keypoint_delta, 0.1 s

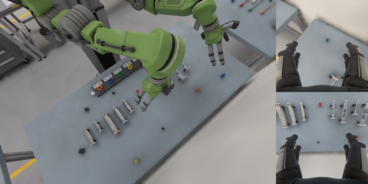R 34 466 175, 0 100 0, 79 0 62, 126, tips 18 -74 147, 18 74 147, -18 74 147, -18 -74 147. L 374 526 419, 59 77 -24, -37 0 -93, 126, tips 18 74 147, 18 -74 147, -18 -74 147, -18 74 147. Base. Camera 675, -7 93 37, 100 7 0

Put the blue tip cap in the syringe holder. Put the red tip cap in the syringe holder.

R500500500500501499499501500 L501500500i500500500m500500500 B500500500
